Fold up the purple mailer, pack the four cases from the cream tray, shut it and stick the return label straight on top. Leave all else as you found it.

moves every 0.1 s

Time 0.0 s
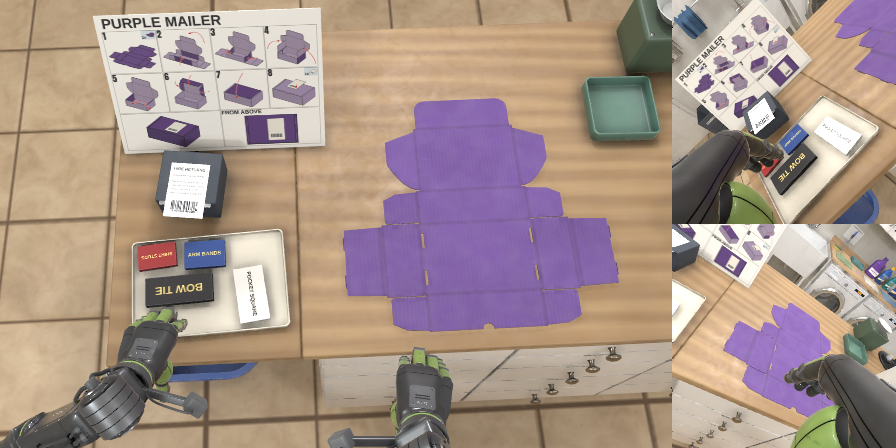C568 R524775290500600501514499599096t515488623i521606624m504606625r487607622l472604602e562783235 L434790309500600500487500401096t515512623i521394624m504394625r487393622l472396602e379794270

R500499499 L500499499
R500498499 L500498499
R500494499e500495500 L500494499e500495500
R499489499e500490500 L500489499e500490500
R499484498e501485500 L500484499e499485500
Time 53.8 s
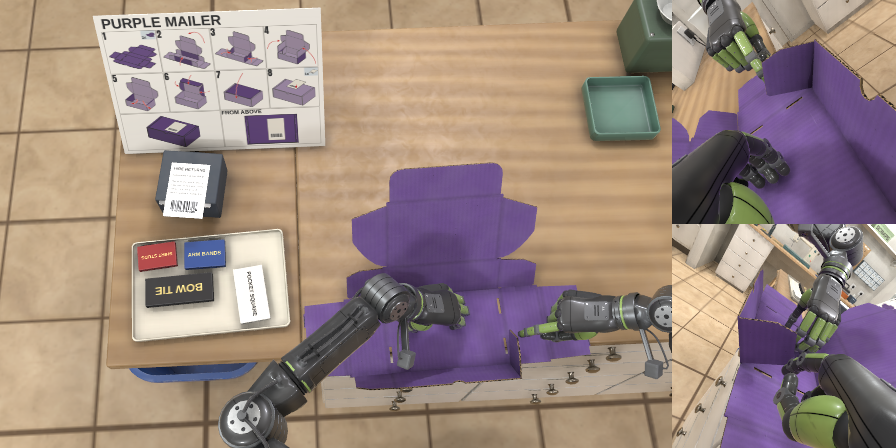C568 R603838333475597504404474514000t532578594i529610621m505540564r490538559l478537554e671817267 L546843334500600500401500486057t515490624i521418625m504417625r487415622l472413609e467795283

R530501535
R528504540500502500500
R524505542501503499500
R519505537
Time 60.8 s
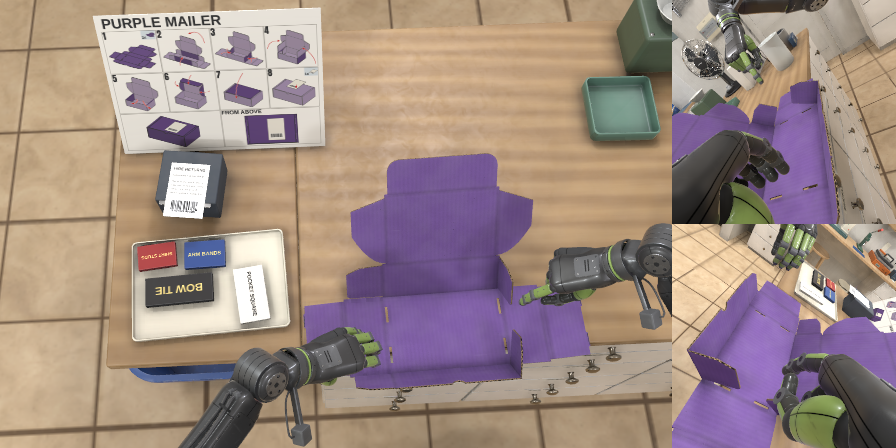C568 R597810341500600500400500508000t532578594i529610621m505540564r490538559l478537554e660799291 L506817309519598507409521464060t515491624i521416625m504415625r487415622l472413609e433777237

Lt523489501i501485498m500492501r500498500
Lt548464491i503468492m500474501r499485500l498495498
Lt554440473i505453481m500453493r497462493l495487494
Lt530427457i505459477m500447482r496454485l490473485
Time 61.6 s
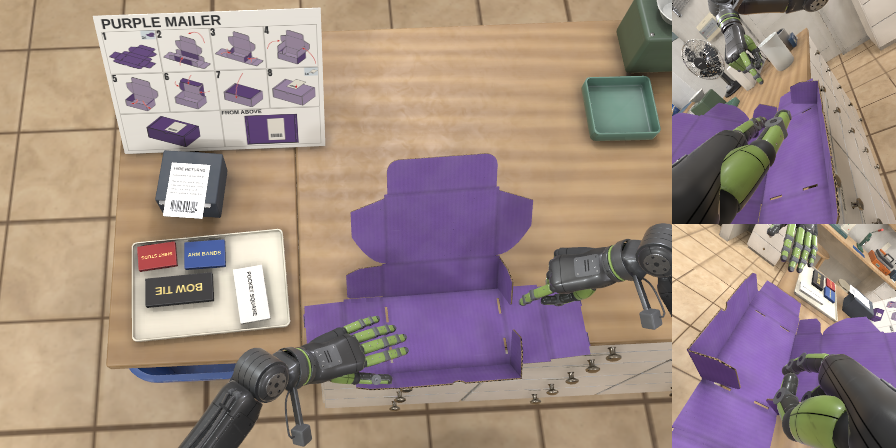C568 R597810341500600500400500508000t532578594i529610621m505540564r490538559l478537554e660799291 L506817309519598507409521464029t561400576i526358599m504353608r483362604l461378586e433777237

Lt492509512i502516514m501566517r502536517l500511509
Lt483515516i503523518m501601485r505586502l508556518
Lt476518514i502525516m501585449r507594459l516583490
Lt481513507m501544441r506563442l515569460
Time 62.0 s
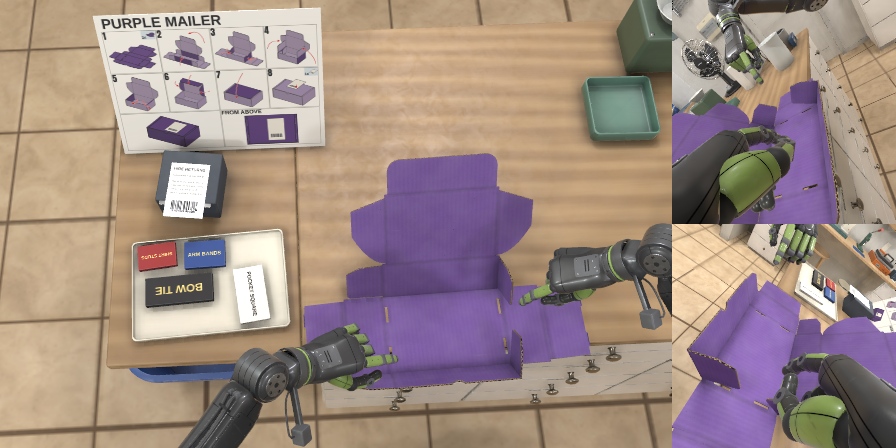C568 R597810341500600500400500508000t532578594i529610621m505540564r490538559l478537554e660799291 L506817309519598507409521464000t540416593i529383618m506458586r489458592l469449594e433777237

Lt488508503i500510505l512532453
Lt495503501l505505476
Lt499503500m500500496r500500494l501500494
Rt500499501 Lt500502500r500499495l500499496
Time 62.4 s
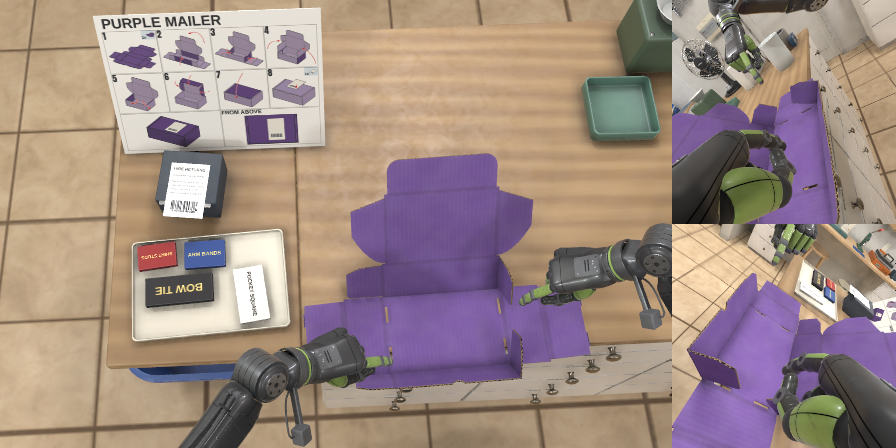C568 R597810341500600500400500508000t532578594i529610621m505540564r490538559l478537554e660799291 L506817309519598507409521464000t533421594i529390621m505460565r490464561l478464558e433777237

Rt500488513i498499501m500499508r500499502
Rt496464528i496498502m500506534r500497521l501496509
Rt490437531i493496503m499531555r498519554l500502535
Rt487430519i494495502m499564551r495550561l497532553
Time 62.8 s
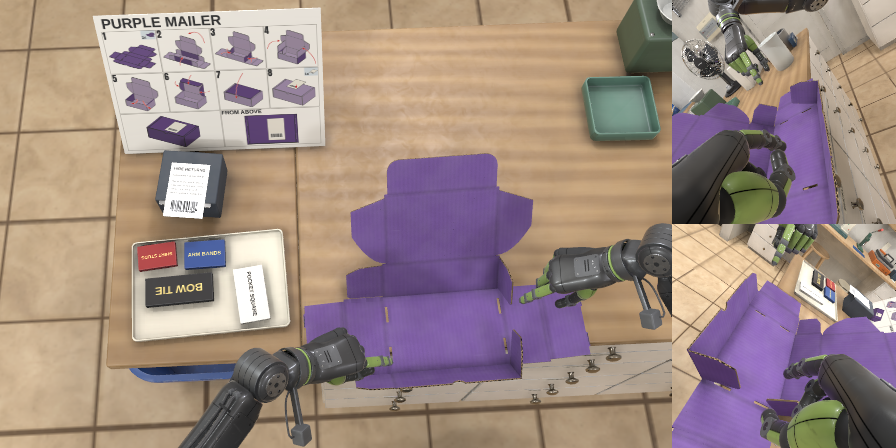C568 R597810341500600500400500508030t527535625i523608623m505553609r490540597l480533576e660799291 L506817309519598507409521464000t533422595i529390621m506460564r490463558l478463554e433777237

Rt486443504i496497501m499560528r498565541l492563541
Rt491466496r499549512l492562516
Rt495483496m500515499l499535497
Rm500505500r500513498l501513495
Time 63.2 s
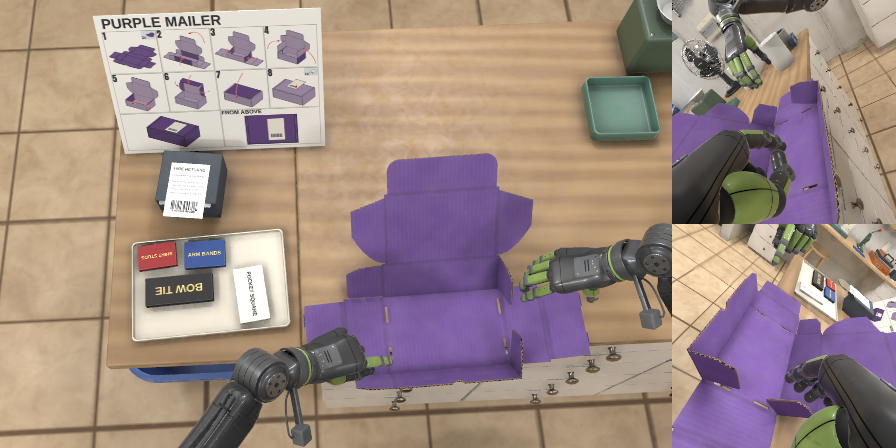C568 R597810341500600500400500508096t516490623i521606624m504605625r487599623l472597606e660799291 L506817309519598507409521464000t533422595i529390621m505460564r490463558l478463554e433777237

Rl501508496
hold
hold
hold
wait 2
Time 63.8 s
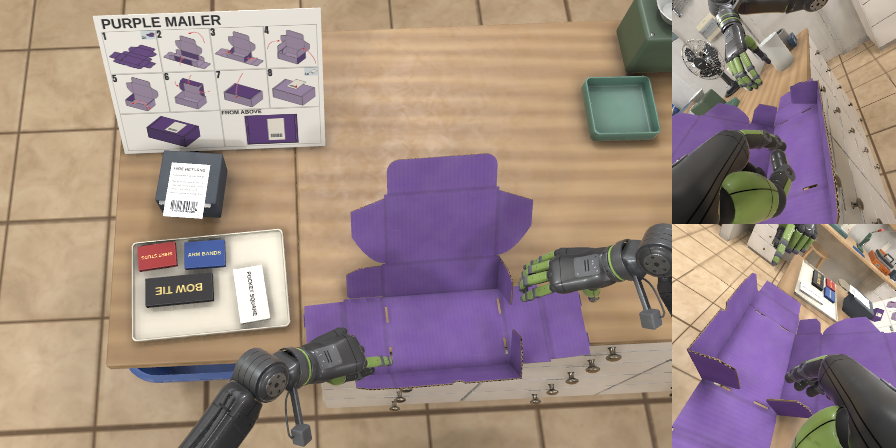C568 R597810341500600500400500508096t515488623i521606624m504606625r487606622l472604602e660799291 L506817309519598507409521464000t533422595i529390621m506460564r490463558l478463554e433777237

R483501496500499500500t500512502i500490502m500493500r500493500l500495503 L488510491501501499500
R464503494t500517502i500483502m500488500r500488500l500491505 L476521483501501497500
R455503492501498500500t500515501m500488500r500489500 L469525480501501496500
R455503492t500510500i500489500m500488500r500489500l501491504 L470525481501501497500
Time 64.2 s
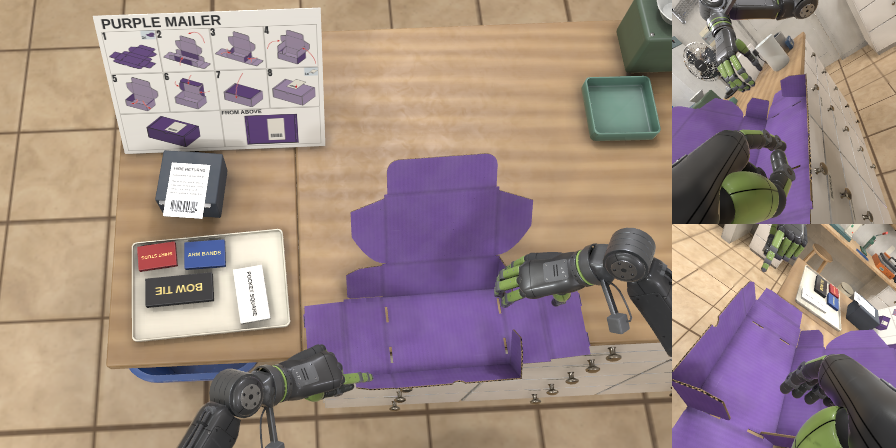C568 R582812339500600500400500505073t516504625i521590626m504594625r487595622l472596607e653800294 L496826303523597508409525466000t533422595i529390621m505460564r490463558l478463554e432774228

R456503492500498500500t500502500i500497500m500489500r500489500l501491503e474500511 L473527484501502498500
R458504492500498500500t499504500i500497500m500495500r500495500 L478529488501502498500
R460505493i500497500m500496500r500495500 L485533494501503500500
R462507494501499500500t500509500m500500499l500499500 L490534499500504502500
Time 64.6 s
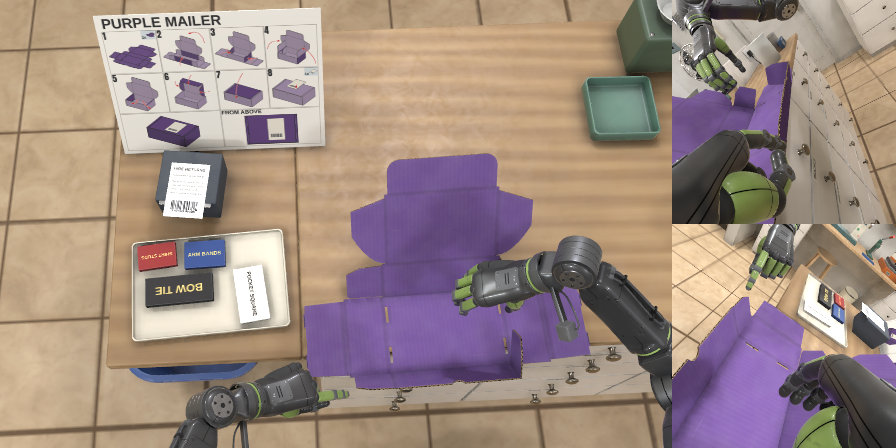C568 R563814336500600500400500503063t515508625i521585626m504586625r487587622l473588609e642801299 L487839299525596509409527469000t533422595i529390621m506460564r490463558l478463554e432772224

R472513495t500502500m500498500 L496522501
R483520496t501510500i500495500m500496500
R494527496500500501500t500497500i500500499m500499501
R500531497i500501500 L502498498
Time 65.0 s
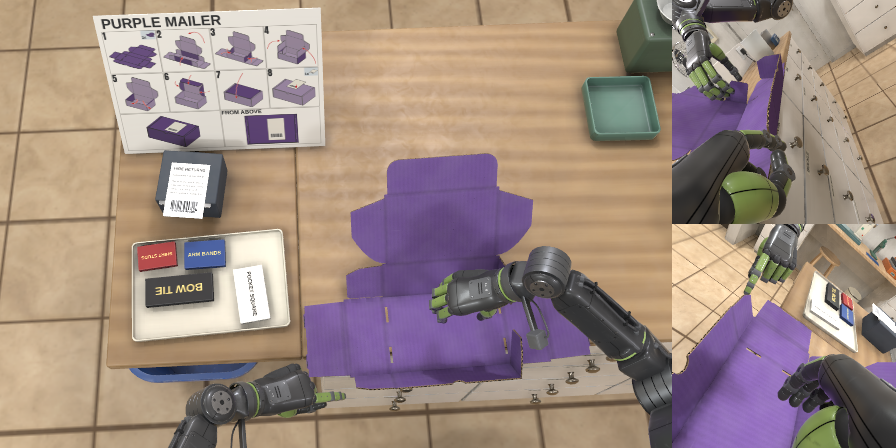C568 R556824335500600500400500503055t515513625i521583625m504584626r487585622l473587609e636805298 L486843300525597508408526471000t533422595i529390621m506460564r490463558l478463554e432775226

R502533499m500501500
R501533499
R501528499
R501521499
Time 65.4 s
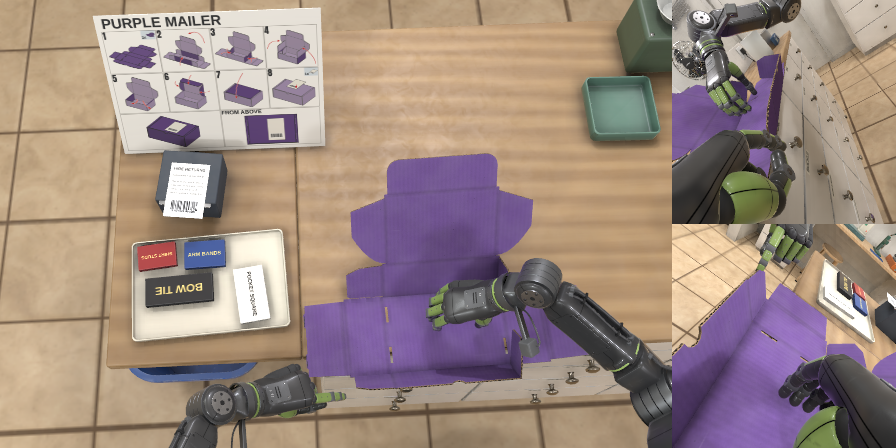C568 R556837335500600500400500503061t515509625i521585626m504584625r487585622l473587609e637811294 L486843300525597508408526471000t533422595i529390621m506460564r490463558l478463554e432775226

R501515499
R502511498
R502505499
hold
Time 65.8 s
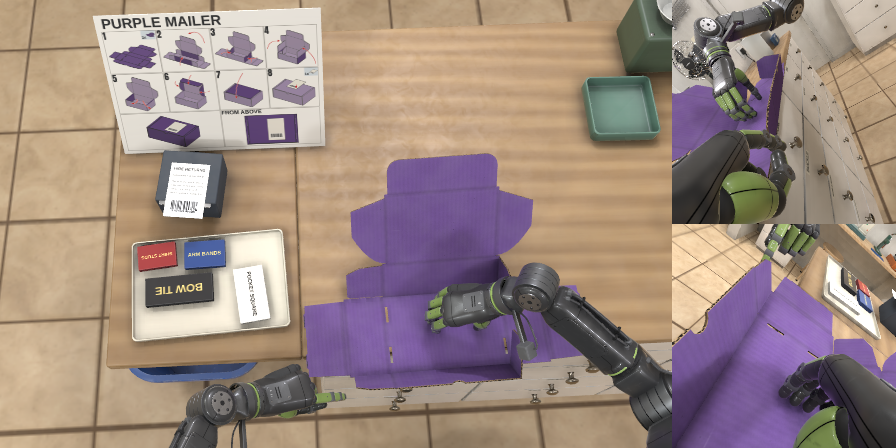C568 R556841335500600500400500503061t515509625i521585626m504584625r487585622l473587609e637813293 L486843299525597508408526471000t533422595i529390621m506460564r490463558l478463554e432775226

hold
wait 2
L501498501
hold
Rm499501500
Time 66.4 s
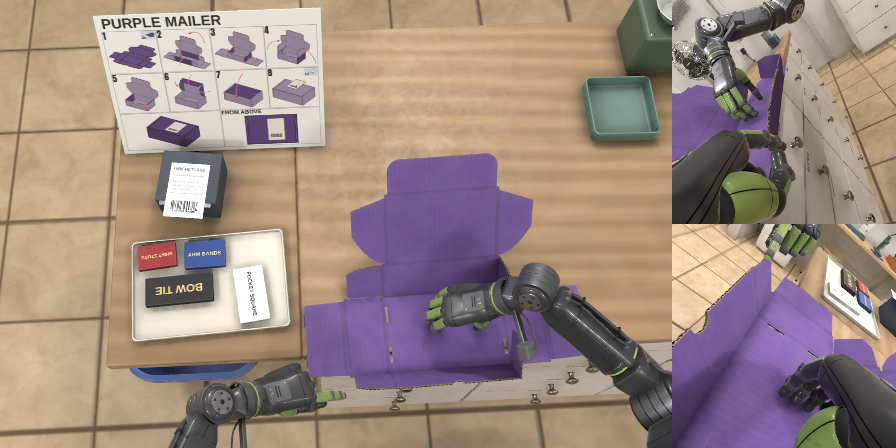C568 R556841335500600500400500503061t515509625i521585626m504584625r487585622l473587609e637813293 L486843300525597508408526471000t533422595i529390621m506460564r490463558l478463554e432775226

Ri500499499
R501500499
R501501499 L503500500
R501504499 L514502502500501500500
R501507499i500501501m500501501 L525504505500502500500
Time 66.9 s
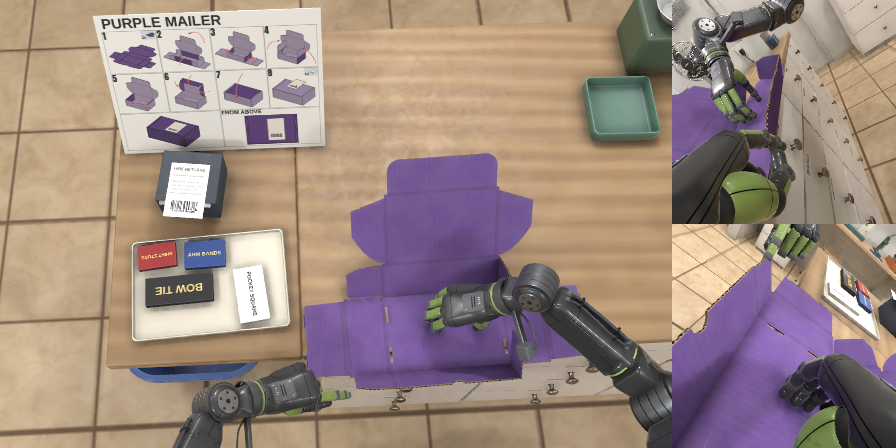C568 R556841335499600501400499503060t515509625i521583625m504584624r487585622l473587609e637813293 L490844301525597507408526472000t533422595i529390621m506460564r490463558l478463554e432776227

R502507499 L527504509500502500500
R502507499 L521502513500502500500
Rt500500499 L508497520
Ri500502500 L498493526i499500500
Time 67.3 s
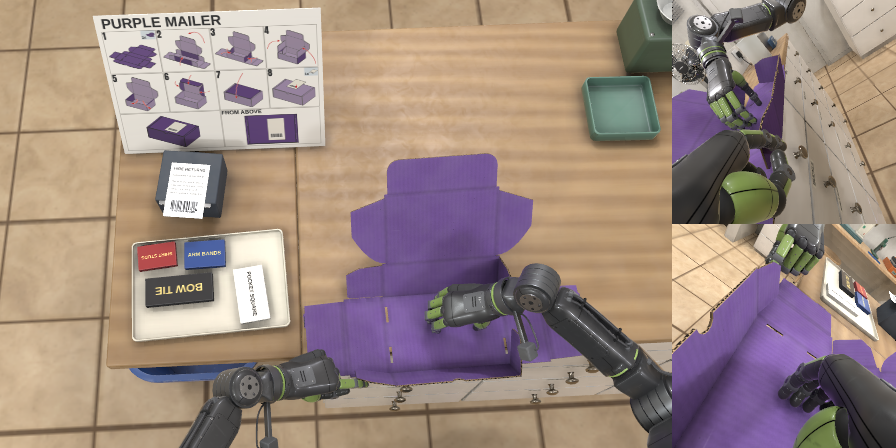C568 R556841335498600501400498503060t515509624i521583625m504584625r487585622l473587609e637814292 L496844308525597507407526474000t533422595i530390621m506460564r490463558l478463554e434783235

Rt500501499i500503500 L500490529e505507522
Rm499503502 L508489528
L518489523
Rt500500501i500504501 L525491517500500500500
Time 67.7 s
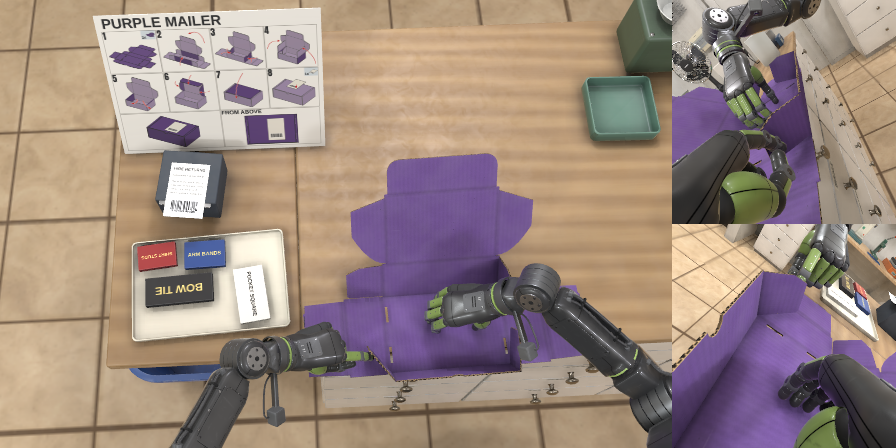C568 R556841335498600501400498503058t515510624i521583625m504583625r487585622l473587609e637814292 L501841318525597507407526474000t533422595i529391622m506460564r490463558l478463554e436786244

Rm499504502 L529494511
Ri500504500 L531498504
Ri500505500m499505502 L530501498i500498499
L527504492
